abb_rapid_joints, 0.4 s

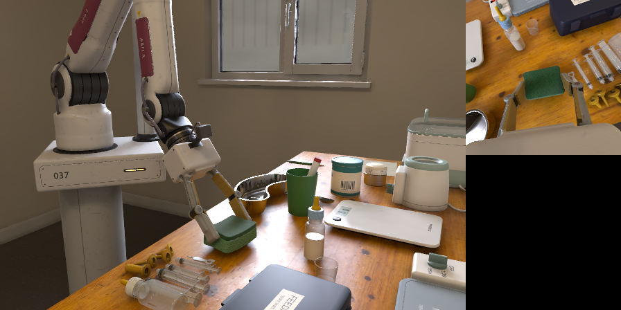R joints -33 38 137 0 -34 0, 455 283 41, 54 35 -77, 55 -84 0, 84. Camera 1091 101 333, -93 28 -23, 29 96 0
MoveAbsJ [-32.9,37.7,136.9,-0.3,-34.5,0.2], vmax, fine, tool0;
g_MoveTo 83.8;

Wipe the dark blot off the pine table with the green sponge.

MoveAbsJ [-41.3,37.4,129.5,-0.1,-27.0,0.1], vmax, fine, tool0;
g_MoveTo 82.7;
